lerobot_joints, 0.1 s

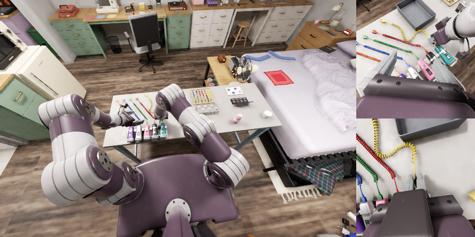R joints -32 73 -7 94 88 -11 -56, 520 55 840, 40 3 -92, -2 -100 -5, 11. L joints 23 4 68 86 93 37 23, 461 211 975, 53 -43 -73, -71 -69 -11, 94. Torso joints 781. Camera 11 -7 1641, 52 -7 -85, -13 -99 0
{"right_j1.pos": -32.4, "right_j2.pos": 72.6, "right_j3.pos": -7.5, "right_j4.pos": 94.2, "right_j5.pos": 88.1, "right_j6.pos": -10.6, "right_j7.pos": -55.6, "right_grip.pos": 12, "left_j1.pos": 22.5, "left_j2.pos": 3.6, "left_j3.pos": 68.3, "left_j4.pos": 86.5, "left_j5.pos": 93.3, "left_j6.pos": 36.8, "left_j7.pos": 23.1, "left_grip.pos": 100, "t1.pos": 780.6}

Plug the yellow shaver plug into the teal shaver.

{"right_j1.pos": -32.3, "right_j2.pos": 72.4, "right_j3.pos": -7.1, "right_j4.pos": 94.2, "right_j5.pos": 86.5, "right_j6.pos": -10.5, "right_j7.pos": -54.1, "right_grip.pos": 0, "left_j1.pos": 22.5, "left_j2.pos": 3.6, "left_j3.pos": 68.3, "left_j4.pos": 86.5, "left_j5.pos": 93.3, "left_j6.pos": 36.8, "left_j7.pos": 23.1, "left_grip.pos": 100, "t1.pos": 780.6}
